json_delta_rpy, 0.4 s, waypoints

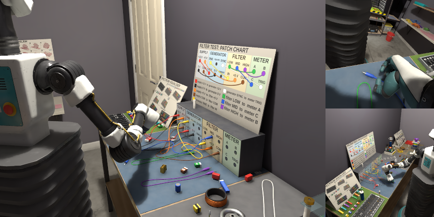R 307 -273 30, -31 3 -95, 9 100 0, 11, tips 18 29 106, 18 65 108, 7 44 74, -10 40 66, -22 39 60. Base. Camera -745 -665 637, 93 18 -32, 18 -98 -3

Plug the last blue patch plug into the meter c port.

{"arm": {"position": {"x": -24.4, "y": 4.7, "z": -30.5}, "rotation": {"roll": -0.1, "pitch": -0.4, "yaw": 1.7}, "thumb": {"thumb_x": -0.4, "thumb_y": -0.3, "thumb_z": -0.1}, "index": {"index_x": 0.0, "index_y": -0.3, "index_z": -0.1}, "middle": {"middle_x": 0.0, "middle_y": 0.1, "middle_z": 0.2}, "ring": {"ring_x": 0.0, "ring_y": -0.3, "ring_z": -0.5}, "little": {"little_x": 0.2, "little_y": -0.1, "little_z": 0.0}}, "base": {"forward": 0.0, "left": -0.1, "turn_left": 0.0}}
